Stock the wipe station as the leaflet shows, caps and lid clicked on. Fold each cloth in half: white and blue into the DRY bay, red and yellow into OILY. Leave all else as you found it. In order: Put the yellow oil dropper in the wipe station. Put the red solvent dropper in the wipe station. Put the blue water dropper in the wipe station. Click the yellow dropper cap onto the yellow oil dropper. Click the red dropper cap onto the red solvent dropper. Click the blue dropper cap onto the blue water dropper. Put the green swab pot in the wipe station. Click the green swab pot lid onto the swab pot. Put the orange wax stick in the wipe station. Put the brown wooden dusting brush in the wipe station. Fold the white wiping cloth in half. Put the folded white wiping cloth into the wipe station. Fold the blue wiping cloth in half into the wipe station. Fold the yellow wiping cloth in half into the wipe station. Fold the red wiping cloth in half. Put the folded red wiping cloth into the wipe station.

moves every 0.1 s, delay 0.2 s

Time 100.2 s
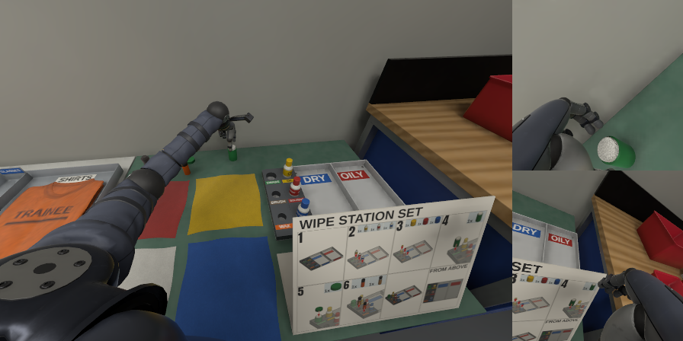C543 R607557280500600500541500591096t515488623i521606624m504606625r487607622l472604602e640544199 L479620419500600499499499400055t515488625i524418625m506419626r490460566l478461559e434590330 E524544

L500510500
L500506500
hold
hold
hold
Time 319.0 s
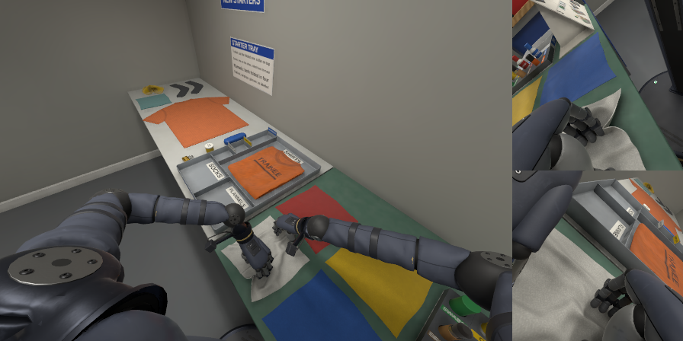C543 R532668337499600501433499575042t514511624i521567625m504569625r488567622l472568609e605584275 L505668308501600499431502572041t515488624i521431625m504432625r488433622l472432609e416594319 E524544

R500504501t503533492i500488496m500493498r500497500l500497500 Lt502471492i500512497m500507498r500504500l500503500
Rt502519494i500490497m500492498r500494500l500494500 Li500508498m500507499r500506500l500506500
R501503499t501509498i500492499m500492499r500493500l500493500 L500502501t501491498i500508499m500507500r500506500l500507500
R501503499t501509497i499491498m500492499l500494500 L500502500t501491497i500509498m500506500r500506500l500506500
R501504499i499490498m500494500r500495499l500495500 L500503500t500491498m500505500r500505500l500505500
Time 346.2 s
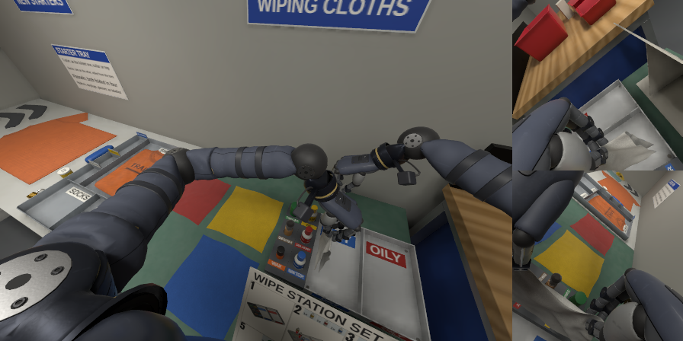C543 R571608344500600500409500541000t516538624i522551626m504551626r488547622l473549609e624556265 L554608307500600500409500541000t514461623i520448625m505449624r488453621l472451609e458578338 E524544

E481504
E452509
E420515
E400519
E400519
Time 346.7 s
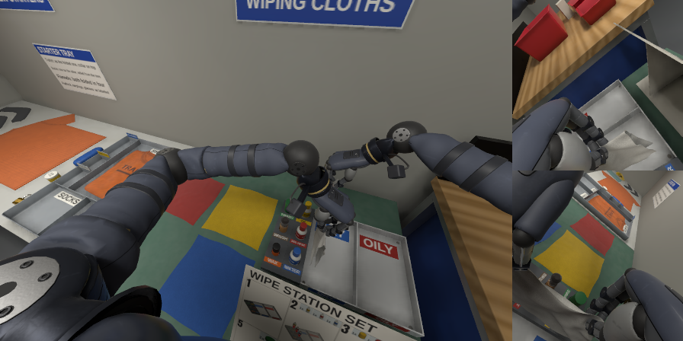C545 R557607351500600500405500530000t516538624i522551626m504551626r488547622l473549609e620556279 L545607313500600500405500530000t514461623i520448625m505449624r488453621l472451609e446577332 E517545

E422515
hold
hold
hold
hold
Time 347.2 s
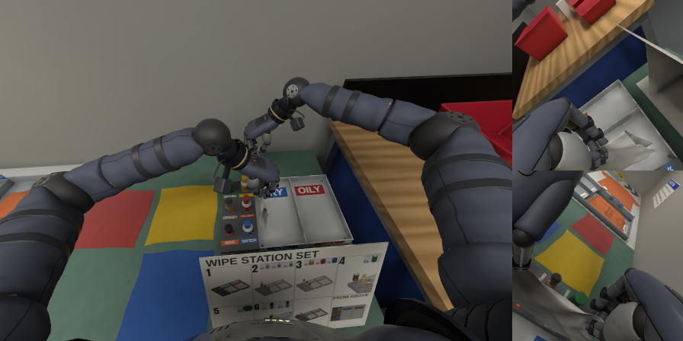C549 R503606363500600500401500488000t516538624i522551626m504551626r488547622l473549609e590555322 L508606323500600500401500488000t514461623i520448625m505449624r488453621l472451609e410576300 E493550

hold
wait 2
R500503500 L500503500
R500507500 L500507500
R500511500 L500511500
R500513500 L500513500
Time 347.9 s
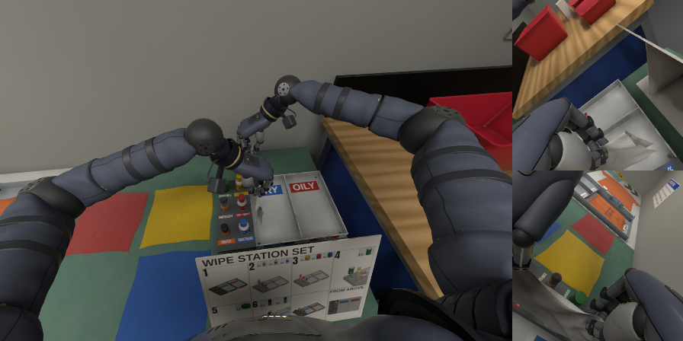C550 R502607363500600500401500486000t516538624i522551626m504551626r488547622l473549609e589555324 L507607323500600500401500486000t514461623i520448625m505449624r488453621l472451609e410577298 E492550

R500515500 L500515500
R500516500 L500516500
R500517499 L500517500
R500517500 L500518500
R500518500 L500517501
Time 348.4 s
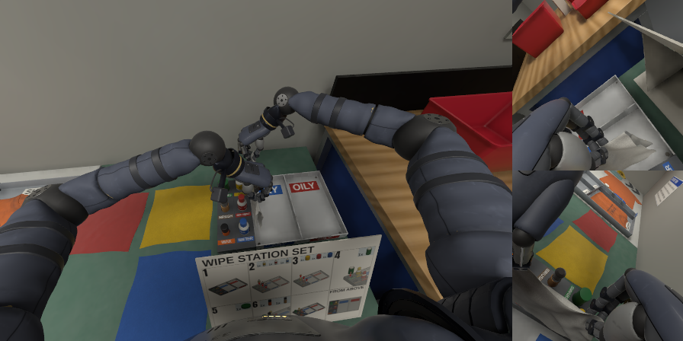C550 R502616363500600500401500486000t516538624i522551626m504551626r488547622l473549609e589560323 L507616323500600500401500487000t514461623i520448625m505449624r488453621l472451609e409581296 E492550

R500518500 L500517500
R500518500e498505500 L500517500
R501517500 L500518500
R502516500 L501517500
R503517500 L503517500
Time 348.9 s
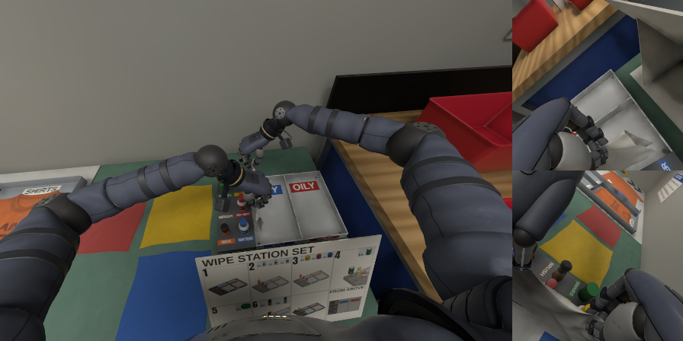C550 R502625363500600500401500486000t516538624i522551626m504551626r488547622l473549609e588564323 L507625323500600500401500486000t514461623i520448625m505449624r488453621l472451609e410586294 E492550

R504517501 L504517500
R505517501 L505517501
R506516501 L506516501
R507515501500501500500 L507515501
R509515501 L509515501
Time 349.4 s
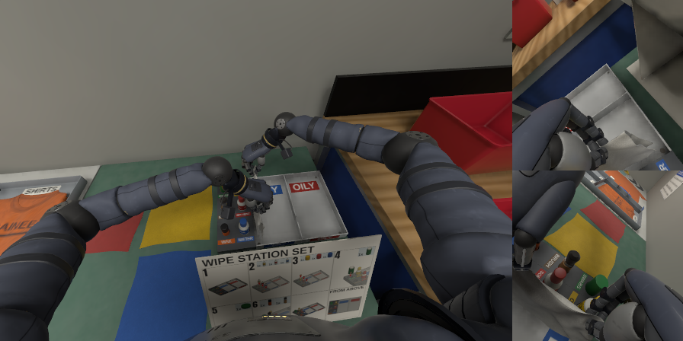C550 R504635364500600500401500486000t516538624i522551626m504551626r488547622l473549609e588569322 L510635324500600500401500486000t514461623i520448625m505449624r488453621l472451609e412590293 E492550

R510514501 L510515501
R511514501 L511514501
R511513501 L511513501
R512513501 L511513501
R512513501e503503498 L512512501
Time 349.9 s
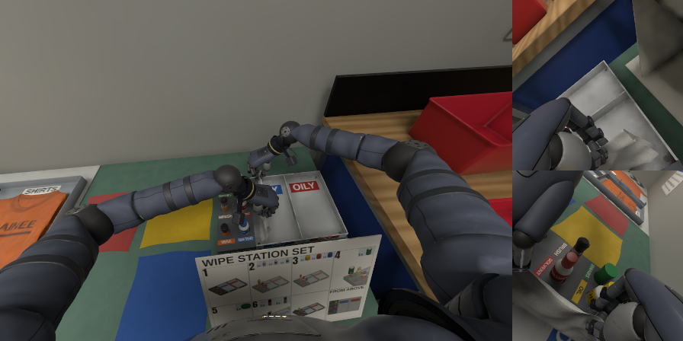C550 R510643364500600500401500487000t516538624i522551626m504551626r488547622l473549609e590574320 L515643324500600500401500486000t514461623i520448625m505449624r488453621l472451609e418594293 E492550

R512513502 L512512502
R512512502 L512512502
R512512501500500499500 L512513502
R512512502500500498500 L513512501
R512512502 L513511501
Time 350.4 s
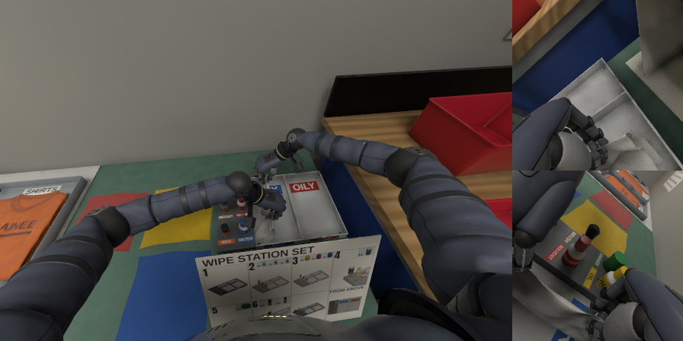C550 R517650365500600500401500487000t516538624i522551626m504551626r488547622l473549609e592577318 L522650325500600500401500486000t514461623i520448625m505449624r488453621l472451609e425598294 E492550

R512512501501500498500 L512511501
R513511501501500498500 L512512502
R513511501500500498500 L513512502
R513511502500500498500 L513511501
R513511502500500498500 L512510501
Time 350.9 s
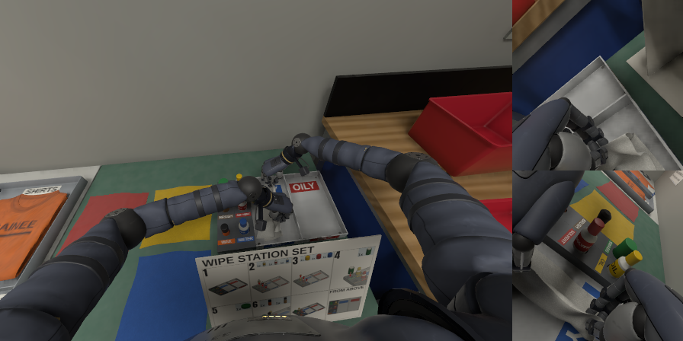C550 R524657366504600500401504487000t516538624i522551626m504551626r488547622l473549609e593579317 L529657326500600500401500486000t514461623i520448625m505449624r488453621l472451609e432601294 E492550

R511510501500500498500 L512509501
R510509501501500498500 L511508501e512500503
R509507501501500498500 L509508501
R508506501 L508506501
R506505501500500499500 L506504501
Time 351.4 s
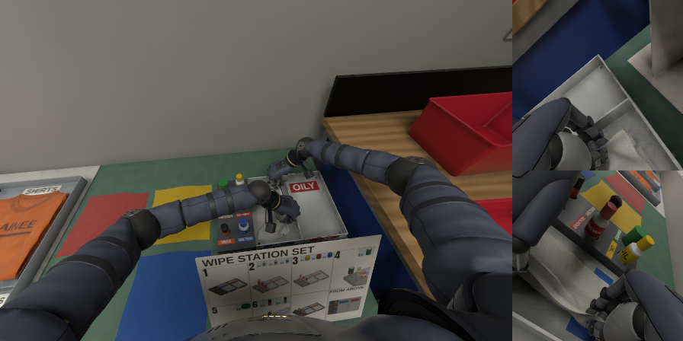C550 R530662367507600501401507487000t516538624i522551626m504551626r488547622l473549609e594581316 L535662327500600500401500486000t514461623i520448625m505449624r488453621l472451609e439602295 E492550

R504503500500500499500 L504503501
R502501500 L502502500
hold
hold
R499500500
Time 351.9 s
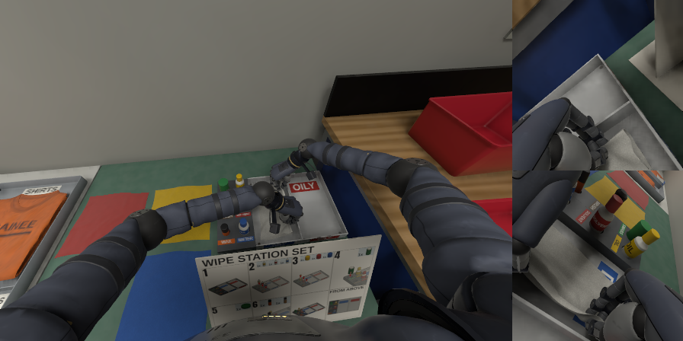C550 R532664367508600501401508487000t516538624i522551626m504551626r488547622l473549609e594582315 L537663327500600500401500486000t514461623i520448625m505449624r488453621l472451609e442603295 E492550

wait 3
Rt501510497i498492498m500496498r500501500l499501500 Lt502493498i500506498m500501499r500499500l500498500
Rt500503499i499500500m500502499r499507500l498507501 Lt501499500i501499500m499496501r499493501l499494501
Rt499496500i499509500m500510500r500512500l499512500 Lt501506501i501491500m499490501r500488500l501489500
Rt499493501i500512501m501510500r500515500l500514500 Lt501509502i500487501m500492501r500485500l501489500
Rt499491501i500514501m500510500l501510500 Lt500509501i500489500m500491500l500491500
Rt500495500i500506499l501506500 Li500495500m500488502l500493500
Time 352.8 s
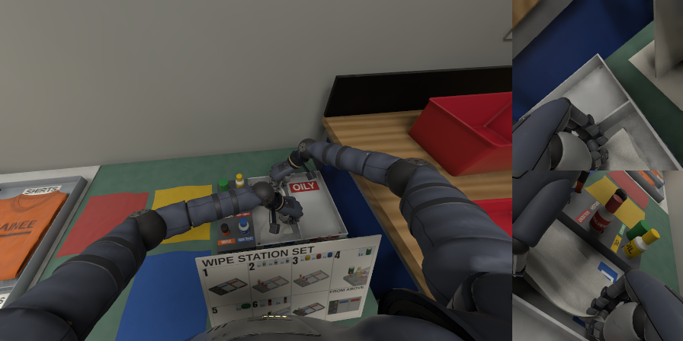C550 R532664367508600501401509487008t515535624i521558626m504559626r487558622l471560610e594582316 L537663327500600500401500486006t515465624i521442625m504447623r488442622l473442609e441603295 E492550

Rt500498500i500501499m500502500 Lt500502500m500486502r500496501l500495500
Lm500485503r500496501
Lm499484504
Lm499484505r499497500
Lm499483505
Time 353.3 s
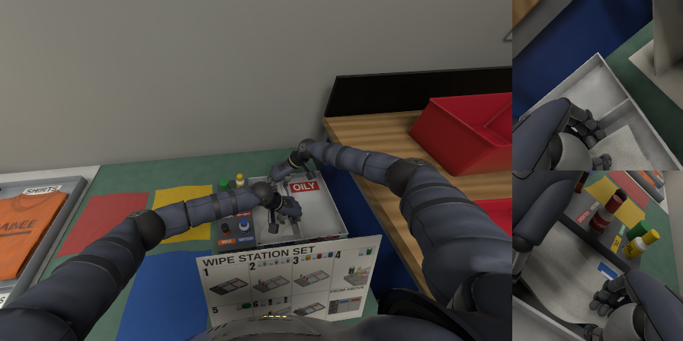C550 R532663367509600501401509487018t515530624i521564626m504563626r488564622l472565610e594582316 L536663328500600500401500486016t515470624i521436625m505442622r488437622l472434609e441603295 E492550

Lm499483505
Lm499482505
Lm499481505
Lm499481505
L507500500m499480505r500499501
hold
Lm498479504
Lr501500500
R504501501 Lm498479504r501501500
Lm499478504
hold
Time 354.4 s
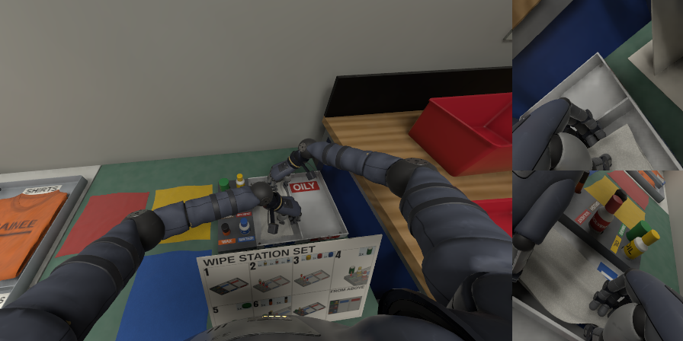C549 R532663368509600501401509487018t515530625i521564626m504563626r488564622l472565610e595582316 L536663328500600501401500486017t515470624i521436625m504440625r487435622l472434609e441603295 E492550

Lm499477504r500501499
hold
Lm498476504
R502499501 L508498500
R503496501e502494502 L509495500m498476504
R504493501 L509492501m499476503
R504491501 L509489500
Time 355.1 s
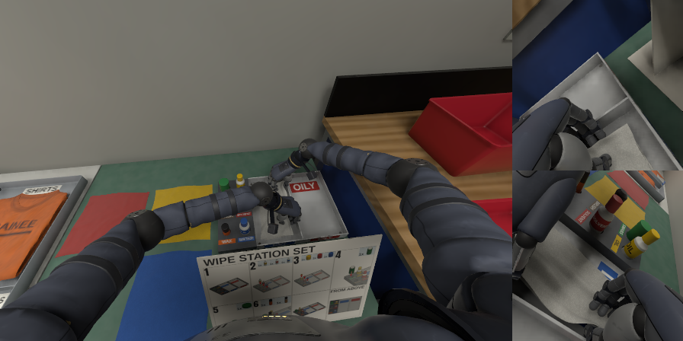C550 R533663368509600501401509487018t515530625i521564626m504563626r488564622l472565610e595580316 L536663328500600500401500486018t515470624i521436625m504438625r488436621l472434609e441603295 E492550

R503488500 L508488500
R502486500 L506488500m500487502
R501487500 L505484500m500490502
R500487500 L501487500m501508500
R500488500 L499488500m501515498
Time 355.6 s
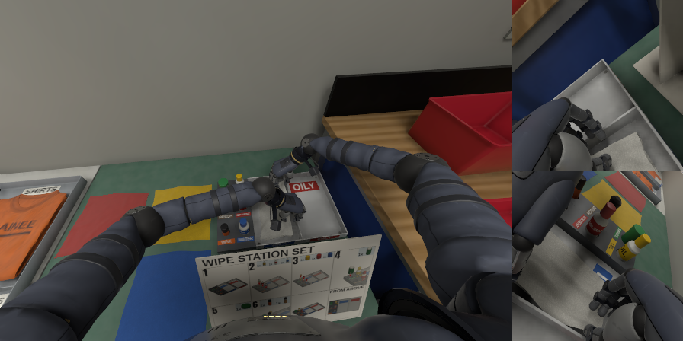C550 R533657367508600501401508487018t515530625i521564626m504563626r488564622l472565610e597577316 L538657327500600500401500486028t515470624i521436625m503417628r488436621l472434609e441600296 E492550

R500490500 L499489499m501517497
R500492500 L500491500m500512497
R499493500 L501493500m500506499
R500496500
L500499500
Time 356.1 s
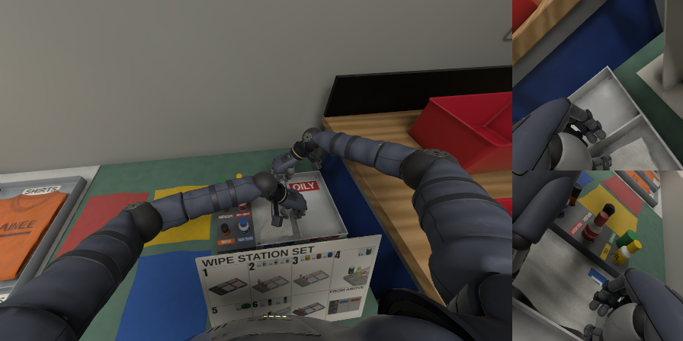C550 R533651368508600501401509487018t515530625i521564626m504563626r488564622l472565610e599574316 L538651328500600500401500486019t515470624i521436625m504436625r488436621l472434609e440598298 E492550

hold
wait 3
R499499499
R498499499
hold
R499500500
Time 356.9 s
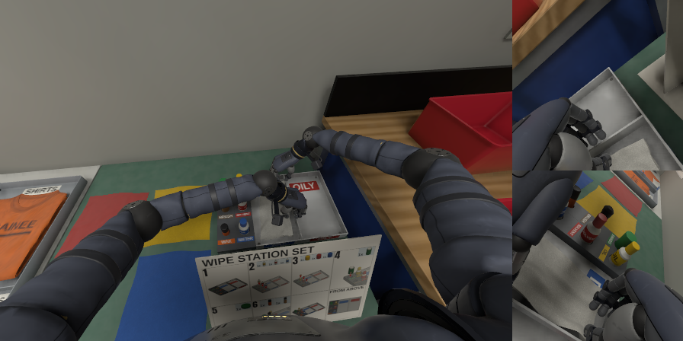C550 R533650367508600501401508487018t515530625i521564626m504563626r488564622l472565610e599574316 L538650328500600500401500486019t515470624i521436625m504436626r488436621l472434609e440598298 E492550

hold
hold
R500493499t500494500i500506500m500506500r500506500l500506500 L500493500t500507500i500493500m500493500r500493500l500493500
R500486499t500486500i500514500m500512500r500513500l500515500 L500486500t500515500i500485500m500485500r500490500l500487500
R500479500t500481500i500518500m500518500r500519500l500516500e505487501 L500479500t500518500i500482500m500485500r500483501l500485500
R500474500l500514499e505484502 L499474499m500487500r500486500l501489500
